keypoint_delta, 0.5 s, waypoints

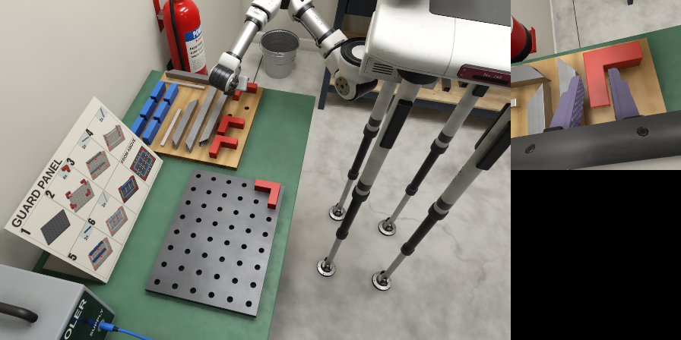R -63 913 1026, 16 71 69, 97 -1 -23, 29. Base. Camera 999, 0 82 58, 100 0 0

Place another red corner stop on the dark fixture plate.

R501542514499501501499502500 B500500500
